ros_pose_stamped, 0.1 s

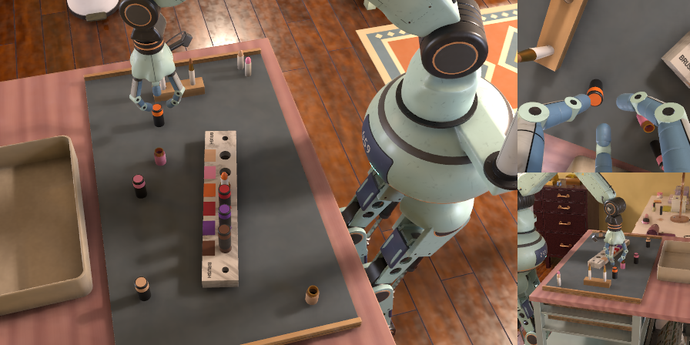R 536 -184 96, -1 1 -100, 4 100 1, 35, tips 0 -26 146, 22 12 146, -22 13 146. Base. Camera 596 783 1073, -18 -58 -79, -96 27 2
pose: {position: {x: 0.5360, y: -0.1841, z: 0.0958}, orientation: {x: -0.022, y: -1.000, z: -0.007, w: 0.003}}
gripper: {position: 0.0350}
thumb: {thumb_x: 0.0000, thumb_y: -0.0256, thumb_z: 0.1461}
index: {index_x: 0.0221, index_y: 0.0123, index_z: 0.1464}
middle: {middle_x: -0.0223, middle_y: 0.0126, middle_z: 0.1461}
base: {forward: 0.0000, left: 0.0000, turn_left: 0.000}

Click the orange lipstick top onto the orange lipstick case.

pose: {position: {x: 0.5404, y: -0.1947, z: 0.0848}, orientation: {x: -0.023, y: -1.000, z: -0.004, w: 0.000}}
gripper: {position: 0.0351}
thumb: {thumb_x: 0.0000, thumb_y: -0.0263, thumb_z: 0.1461}
index: {index_x: 0.0223, index_y: 0.0122, index_z: 0.1464}
middle: {middle_x: -0.0226, middle_y: 0.0127, middle_z: 0.1462}
